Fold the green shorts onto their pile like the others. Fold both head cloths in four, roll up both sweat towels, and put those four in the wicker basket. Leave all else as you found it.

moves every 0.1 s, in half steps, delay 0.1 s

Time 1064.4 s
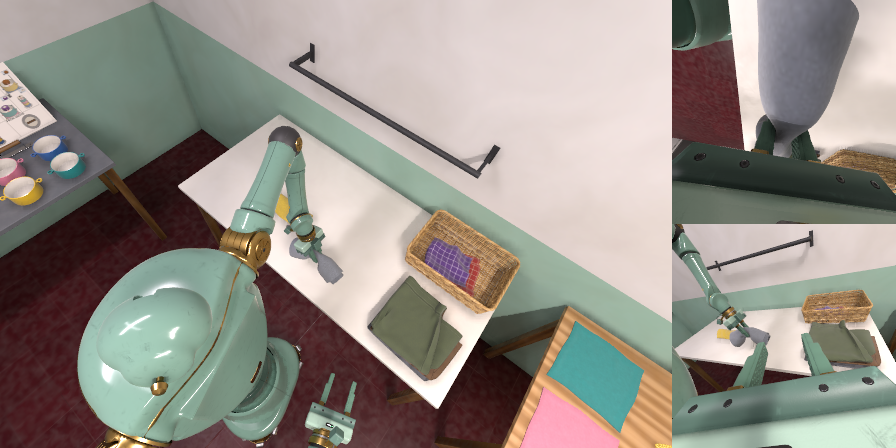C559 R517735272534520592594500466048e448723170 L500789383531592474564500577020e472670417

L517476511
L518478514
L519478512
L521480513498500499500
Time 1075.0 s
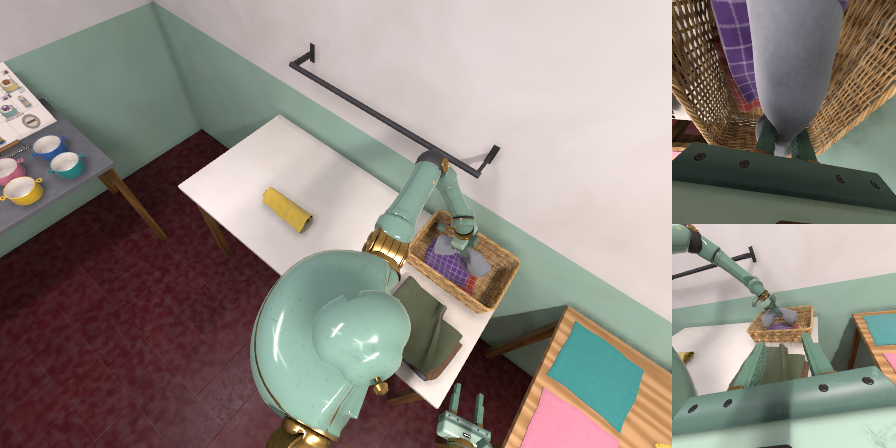C559 R600735266541521589591500458048e522722170 L647789391538591482564487576018e580683411

L509520509
L504522506504500497500
L501522503
L496522498500500500500
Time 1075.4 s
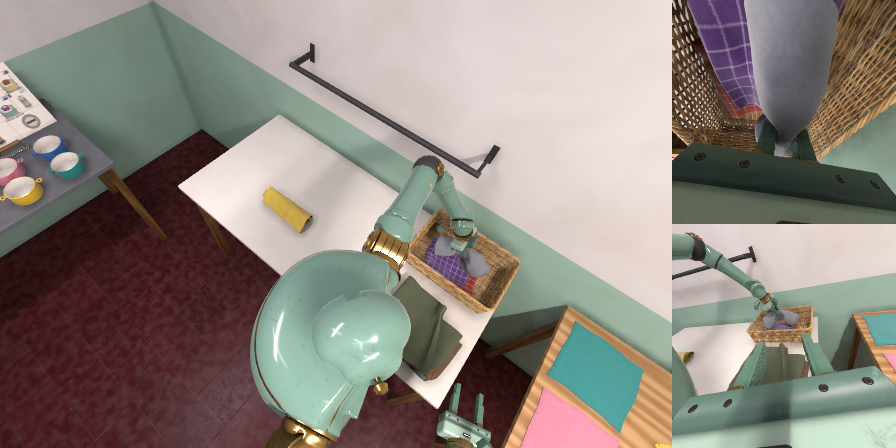C559 R600735266541521589591500458048e522722170 L648794392540590484564485576018e579690411

L492520494497500501500
L490518488496500503500
L486518484496500504500
L484516483496500504500
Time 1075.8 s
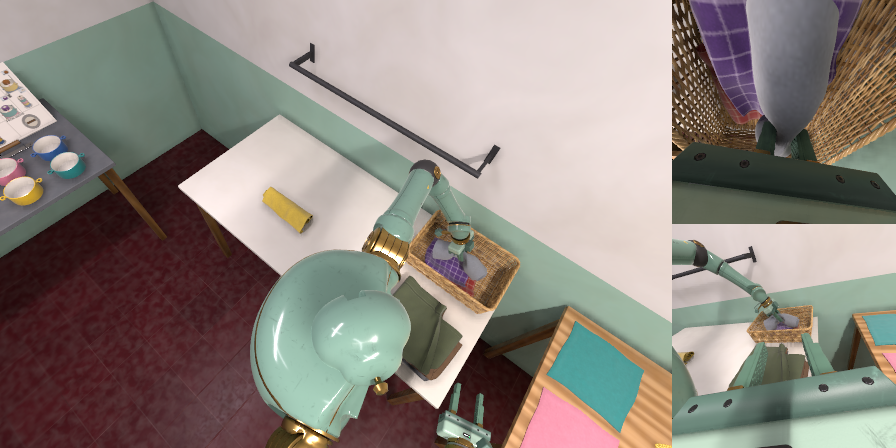C559 R600735266541521589591500458048e522722170 L646799390538591482564489576018e578694412

L482516482496500504500
L483516480494500504500
L485516481493500505500
L484516483495500506500
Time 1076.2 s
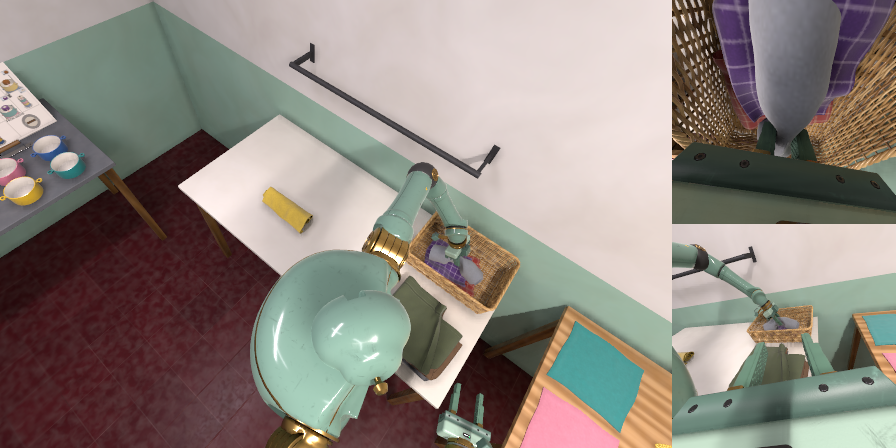C559 R600735266541521589591500458048e522723170 L642803386535591478564494577018e577698412

L486514484495502506500
L488512485494502504500
L489510486494500504500
L492508489
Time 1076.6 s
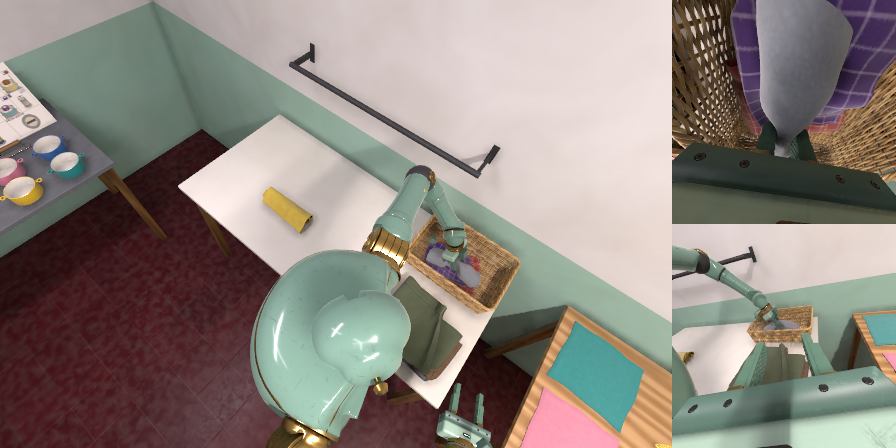C559 R600735266541521589591500458048e522723170 L640806383532591474564499576018e577701412

L495504493
L496502496499500502500
hold
hold
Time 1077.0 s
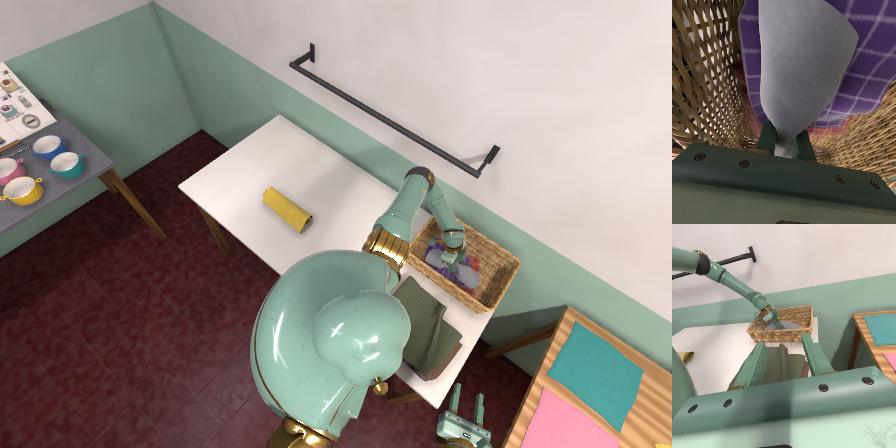C559 R600735266541521589591500458048e522723170 L639807382531591474564500577018e576702412

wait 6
L497502496497500501500
L496506496496500503500
L496508496496500503500
L495508493496500503500
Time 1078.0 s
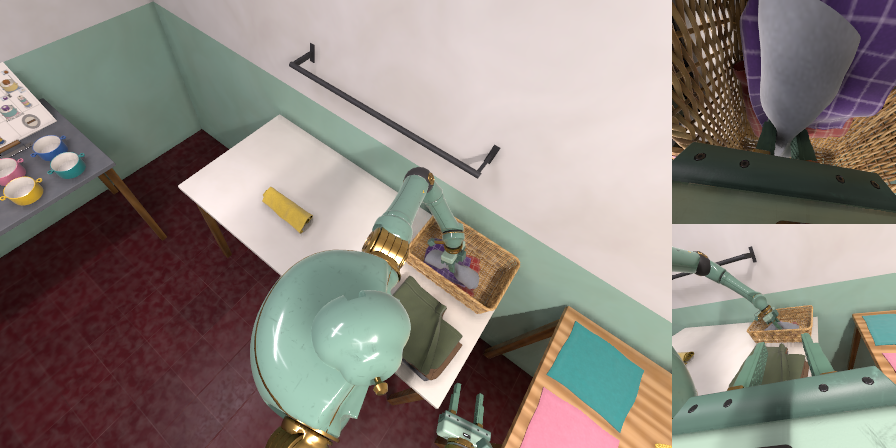C559 R600735266541521589591500458048e522723170 L639808382530591473564501577018e576703412

L493510492496500504500
L493512492
L495508493496500503500
L496506496497500501510
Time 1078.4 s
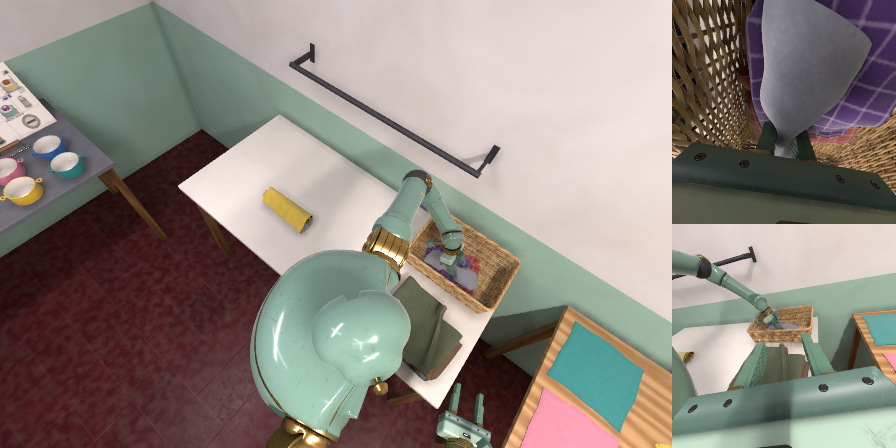C559 R600735266541521589591500458048e522723170 L637810380529591471564504577018e575706411

L497504496499500502508
hold
hold
L497498501500500500511
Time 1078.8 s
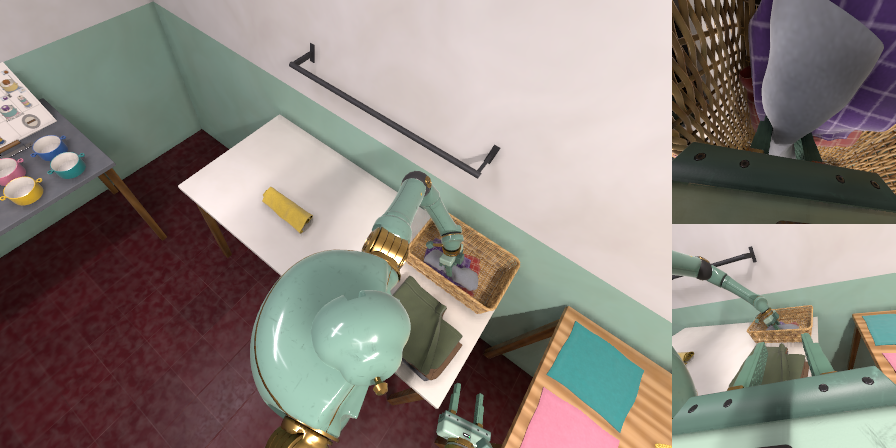C559 R600735266541521589591500458048e522723170 L637811380528591470564505577027e575707411

hold
L500500500
hold
L500500500500500500512
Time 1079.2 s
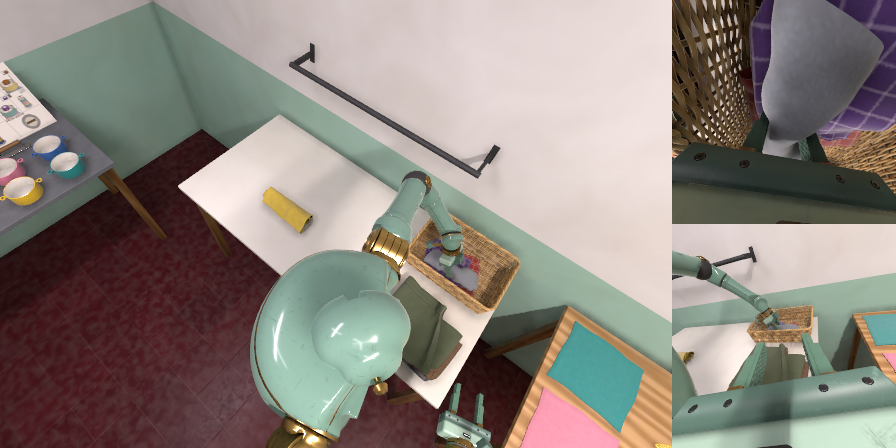C559 R600735266541521589591500458048e522723170 L637811380528591470564505577038e575706411

hold
L500498500500500500512
hold
hold
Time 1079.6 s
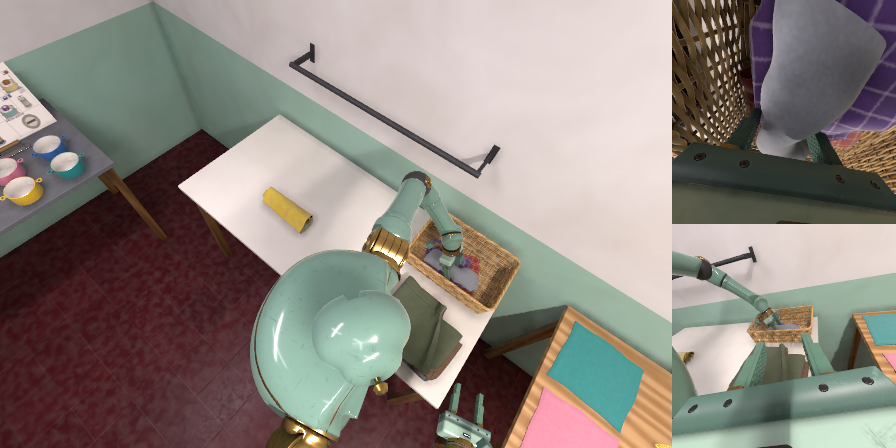C559 R600735266541521589591500458048e522723170 L637811380528591470564505577062e575706411

L497496501
L497494501500500500505
L497490501
L496484503500500500505
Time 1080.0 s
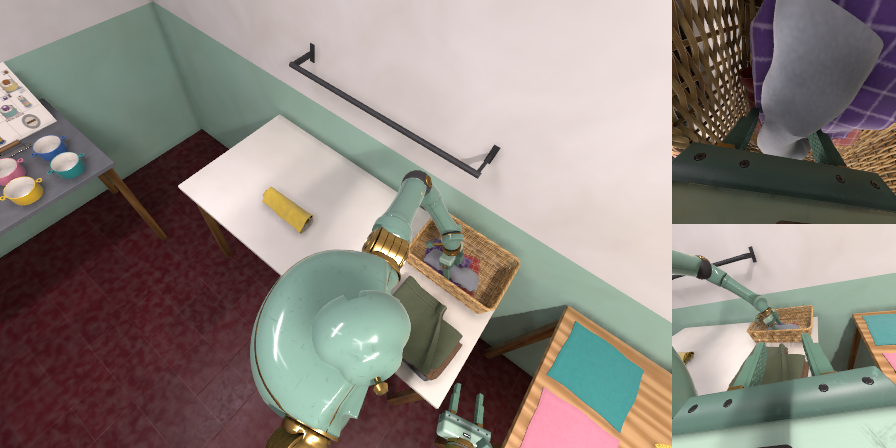C559 R600735266541521589591500458048e522723170 L637810380528591471564505577067e575705411

L496476504
L495472506
L495470506
L494472508501500498500
